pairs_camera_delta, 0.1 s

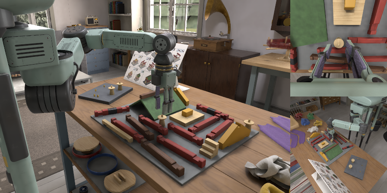R 68 40 885, 0 93 37, 63 29 -72, 41. Base. Camera 1253, 0 -93 -37

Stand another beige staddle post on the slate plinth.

position x=+0 y=+3 z=+1 rotation rx=-0.2 ry=+0.1 rz=-0.1 | base forward=+0 left=+0 turn_left=+0.0
